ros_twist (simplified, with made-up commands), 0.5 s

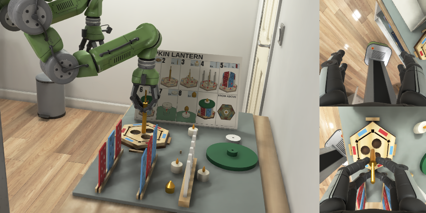R 403 -191 144, 0 0 -100, 79 -61 0, 11, tips 19 -13 147, 18 14 146, -18 7 144, -18 -5 144. L 346 172 221, 0 0 -100, 20 -98 0, 126, tips 18 74 147, 18 -74 147, -18 -74 147, -18 74 147. Base. Camera -198 -1298 657, 48 80 -37, 87 -49 7

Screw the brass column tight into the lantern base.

right_twist: {linear: {x: 0.014, y: -0.007, z: 0.001}, angular: {x: 0.00, y: 0.00, z: 0.79}}
right_gripper: {position: 0.022}
right_thumb: {thumb_x: 0.000, thumb_y: -0.021, thumb_z: 0.001}
right_index: {index_x: 0.000, index_y: 0.022, index_z: 0.001}
right_middle: {middle_x: 0.000, middle_y: 0.024, middle_z: 0.003}
right_ring: {ring_x: 0.000, ring_y: -0.026, ring_z: 0.003}
left_twist: {linear: {x: 0.000, y: 0.000, z: 0.000}, angular: {x: 0.00, y: 0.00, z: 0.00}}
left_gripper: {position: 0.126}
left_thumb: {thumb_x: 0.000, thumb_y: 0.000, thumb_z: 0.000}
left_index: {index_x: 0.000, index_y: 0.000, index_z: 0.000}
left_middle: {middle_x: 0.000, middle_y: 0.000, middle_z: 0.000}
left_ring: {ring_x: 0.000, ring_y: 0.000, ring_z: 0.000}
cmd_vel: {linear: {x: 0.000, y: 0.000}, angular: {z: 0.000}}
